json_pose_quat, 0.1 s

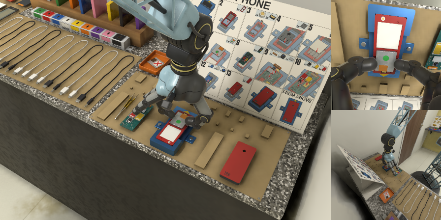R 788 97 30, -1 1 -100, -65 76 2, 30, tips 0 -28 158, 30 115 165, 0 25 160, -30 116 165. Base. Camera 537 -428 673, 26 64 -72, 93 -37 0
{"arm": {"position": [0.788, 0.097, 0.030], "rotation": [0.005, 0.347, -0.938, -0.007], "gripper": 0.030, "thumb": [0.000, -0.028, 0.158], "index": [0.030, 0.115, 0.165], "middle": [0.000, 0.025, 0.160], "ring": [-0.030, 0.116, 0.165]}, "base": [0.000, 0.000, 0.000]}

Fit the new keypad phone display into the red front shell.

{"arm": {"position": [0.788, 0.097, 0.027], "rotation": [0.006, 0.347, -0.938, -0.007], "gripper": 0.028, "thumb": [0.000, -0.027, 0.158], "middle": [0.000, 0.023, 0.159], "ring": [-0.030, 0.119, 0.162]}}
